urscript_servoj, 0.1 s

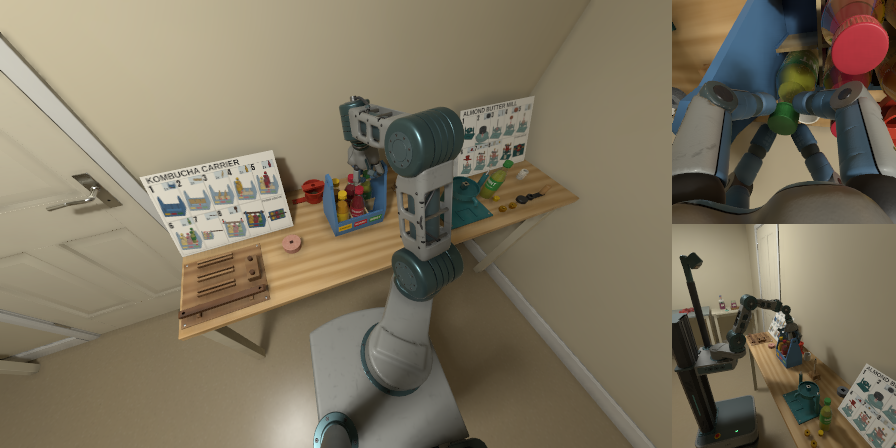R joints 33 -49 19 96 31 53 -56, 632 -85 183, 20 -26 -94, 71 71 -5, 29, tips 0 -24 155, 25 0 156, 0 24 156, -25 0 156. Torso joints 574. Base. Camera 13 149 732, 59 -11 -80, -19 -98 0
servoj([0.5718, -0.8611, 0.3373, 1.6766, 0.5429, 0.9304, -0.9735])
rq_move(210)
set_thumb([0.000, -0.024, 0.155])
set_index([0.025, 0.000, 0.156])
set_middle([0.000, 0.024, 0.156])
set_ring([-0.025, 0.000, 0.156])
set_torso([0.574])
set_base([0.000, 0.000, 0.0000])

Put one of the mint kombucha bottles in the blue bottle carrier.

servoj([0.5555, -0.8463, 0.3184, 1.6498, 0.5780, 0.9697, -1.0151])
set_thumb([0.000, -0.023, 0.155])
set_index([0.024, 0.000, 0.156])
set_middle([0.000, 0.023, 0.156])
set_ring([-0.024, 0.000, 0.156])
set_base([0.000, 0.000, 0.0001])
